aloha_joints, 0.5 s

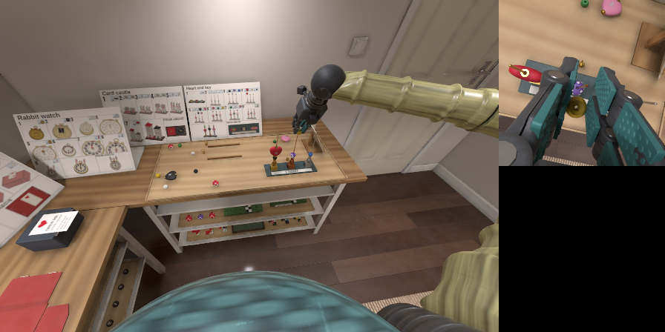R joints 113 63 77 122 80 76 60, 712 -279 262, 46 1 -89, 0 -100 -1, 19. Torso joints 576. Base. Head -7 45. Camera 131 -11 651, 70 -9 -71, -12 -99 0
[1.977, 1.098, 1.348, 2.127, 1.389, 1.334, 1.056, 0.17, 0.576, 0.000, 0.000, 0.000, -0.123, 0.786]

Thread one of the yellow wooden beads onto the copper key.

[1.965, 1.083, 1.332, 2.077, 1.369, 1.309, 1.025, 0.12, 0.576, 0.000, 0.000, 0.000, -0.124, 0.785]
